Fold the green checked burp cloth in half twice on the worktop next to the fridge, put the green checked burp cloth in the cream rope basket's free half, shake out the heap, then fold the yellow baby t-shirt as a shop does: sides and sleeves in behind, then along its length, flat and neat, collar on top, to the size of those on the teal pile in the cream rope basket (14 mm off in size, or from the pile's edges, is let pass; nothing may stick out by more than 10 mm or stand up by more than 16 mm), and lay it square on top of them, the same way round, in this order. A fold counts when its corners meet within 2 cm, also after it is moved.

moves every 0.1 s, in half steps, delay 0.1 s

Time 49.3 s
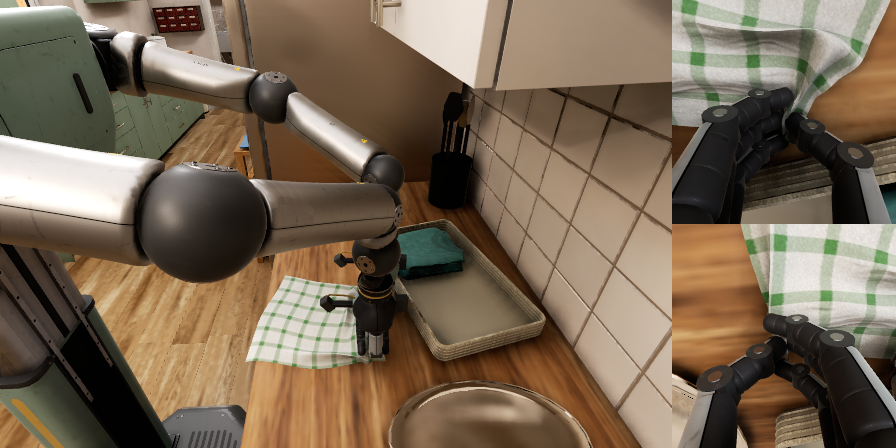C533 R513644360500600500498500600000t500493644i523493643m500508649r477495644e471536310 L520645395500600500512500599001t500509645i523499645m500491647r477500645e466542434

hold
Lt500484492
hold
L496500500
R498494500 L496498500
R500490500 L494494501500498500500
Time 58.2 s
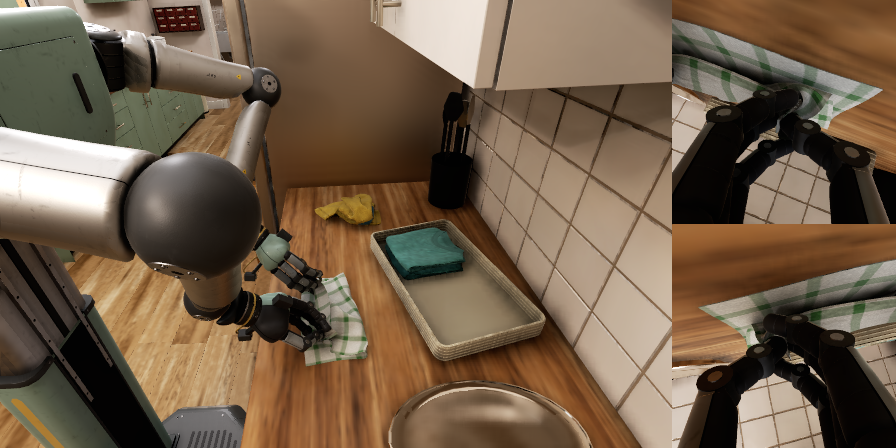C533 R485642369573565521485485598000t500493644i523493643m500508649r477495644e471533307 L482639406574565482497530595000t500506644i523502644m500488648r477506643e450548481

R500488498500500498500 L500486500e484504520
R500484498 L504482500e484498522
R502480500 L506478499e482496524
R504480500 L508476497e480498524
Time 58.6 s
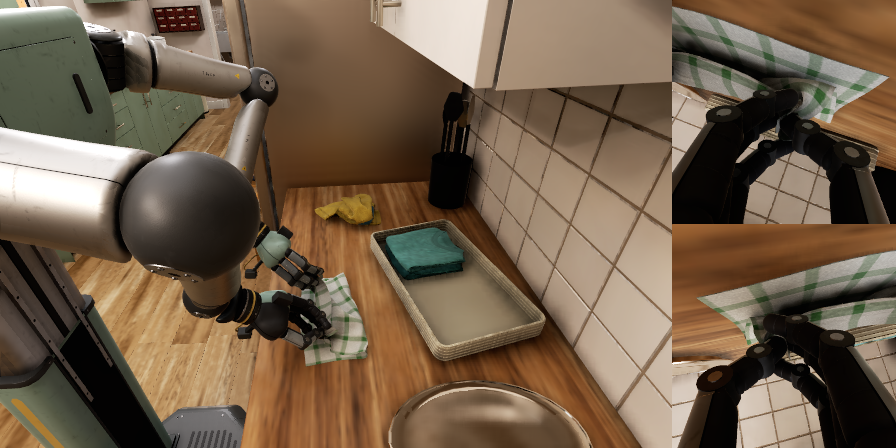C533 R485639369574564521485485598000t500493644i523493643m500508649r477495644e471532306 L483636406574565482497530595000t500506644i523502644m500488648r477506643e447548485

R504482500 L510478499e480498524
R504484500 L512482499e480500522
R506486499 L512484499e482502520
R506490499 L512488501e484504516
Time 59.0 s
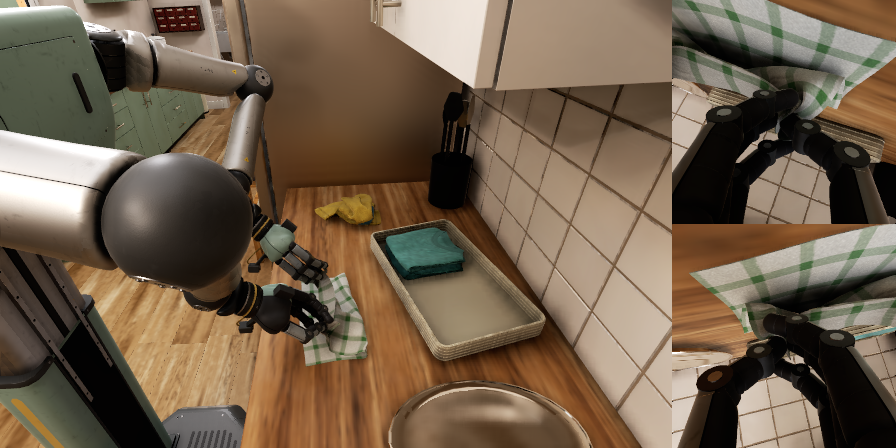C533 R487636369574564521485485598000t500493644i523493643m500508649r477495644e471531302 L485632406574565482497530595000t500506644i523502644m500488648r477506643e443547490

R506492499 L514490498e483506514
R506494499 L514494500e485506512
R508496499 L514500500e491506507
R508500499 L514504500
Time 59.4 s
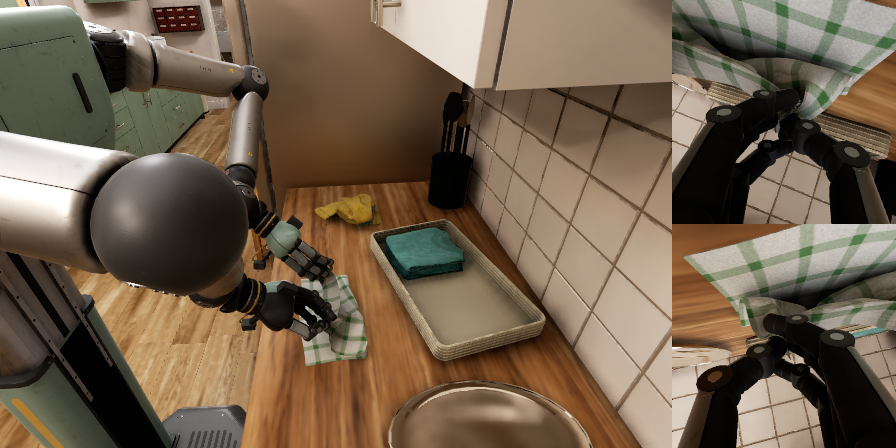C533 R489634369574564521485485598000t500493644i523493643m500508649r477495644e470531300 L489630406574565482497530595000t500506644i523502644m500488648r477506643e440548493

R508504499 L514508500
R508506499 L512512501
R506506499 L510510501
R504506500 L508508499
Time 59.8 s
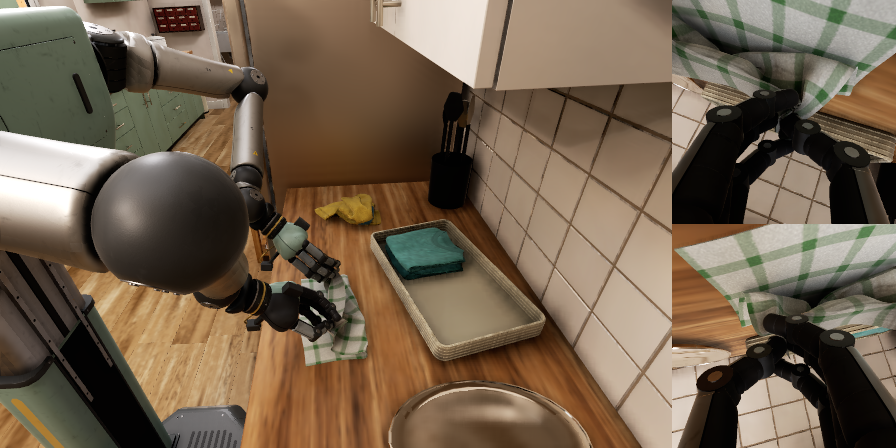C533 R491635369574564521485485598000t500493644i523493643m500508649r477495644e471530301 L493632407574565482497530595000t500506644i523502644m500488648r477506643e440549493

R502504500 L506506499
R502502500 L502504500
L500502500
R498500498
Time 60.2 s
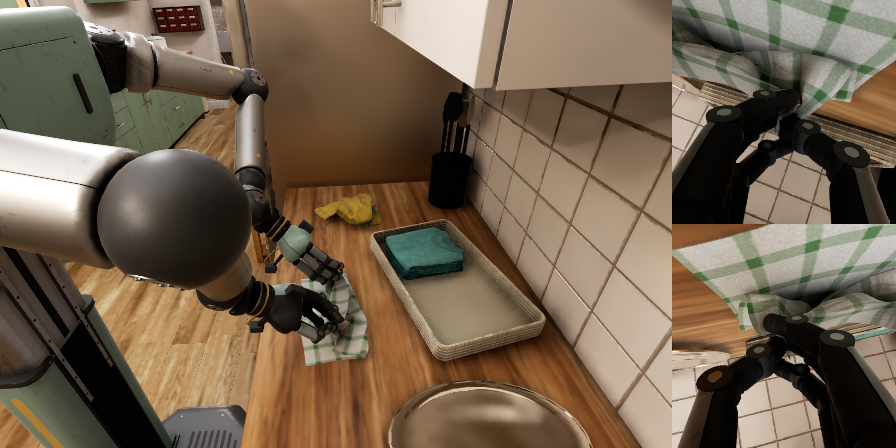C533 R492636369574564521485485598000t500493644i523493643m500508649r477495644e471531302 L494634407574565482497530595000t500506644i523502644m500488648r477506643e440550492

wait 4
L498498498
hold
hold
R500496498 L500496498
R502492498 L502492496
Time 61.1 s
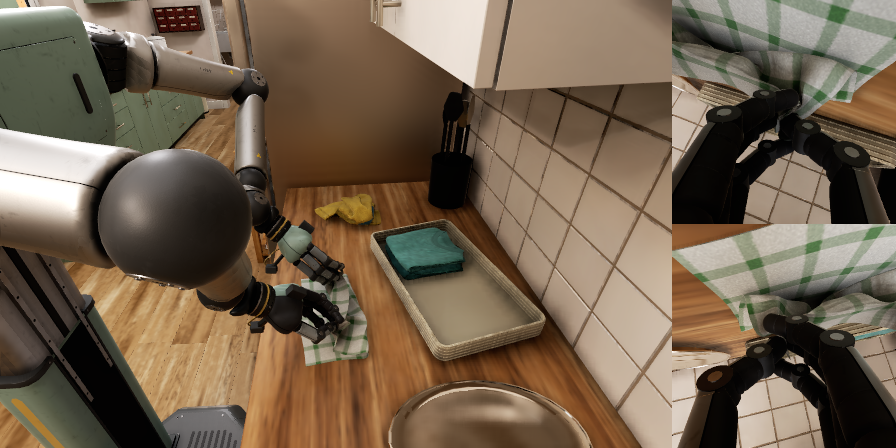C533 R492637369574564521485485598000t500493644i523493643m500508649r477495644e471531302 L495634407574565482497530595000t500506644i523502644m500488648r477506643e440550492

R506488499500500502500 L504488498
R510484499 L506484497502500500500
R512480497500502502500 L508478497502502502500
R516476496502502504500 L510474495502502502500
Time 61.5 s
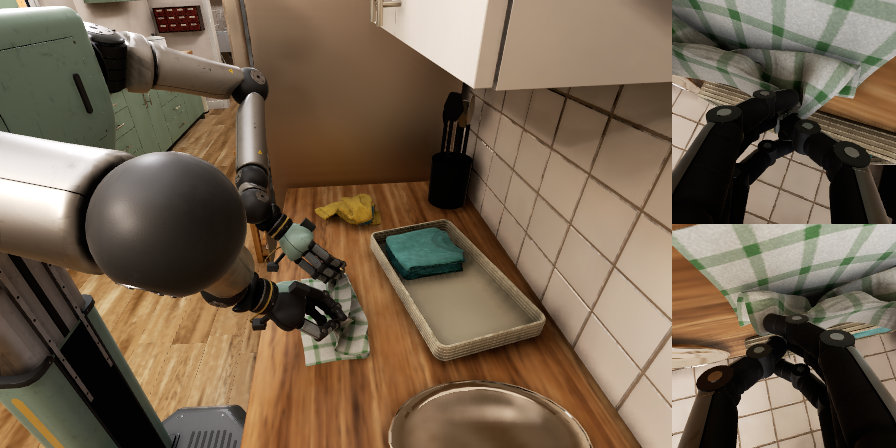C533 R494635369573565521485485598000t500493644i523493643m500508649r477495644e470530299 L496632406574565482497530595000t500506644i523502644m500488648r477506643e440549493

R516474496 L511472495502502502500
R518470498500502504500 L511472495504502504500
R518470496500502504500 L511470495504502504500
R516470496500502504500 L511470495502502504500e506488499
